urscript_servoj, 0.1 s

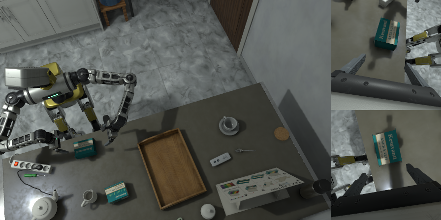R joints 79 37 -73 119 87 -83 -2, 370 -40 163, 4 34 -94, 99 -12 0, 110. L joints 72 68 -76 103 119 -72 -68, 409 209 136, -7 -64 -77, -99 12 0, 110. Torso joints 335. Base. Camera 1165 413 1784, -42 13 -90, 37 93 -4
servoj([1.3716, 0.6403, -1.2772, 2.0808, 1.5258, -1.4488, -0.0409]) # right
rq_move(0) # right
servoj([1.2572, 1.1786, -1.3236, 1.8032, 2.0812, -1.2488, -1.1872]) # left
rq_move(1) # left
set_torso([0.335])
set_base([0.000, 0.000, 0.0000])

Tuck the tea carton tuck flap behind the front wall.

halt
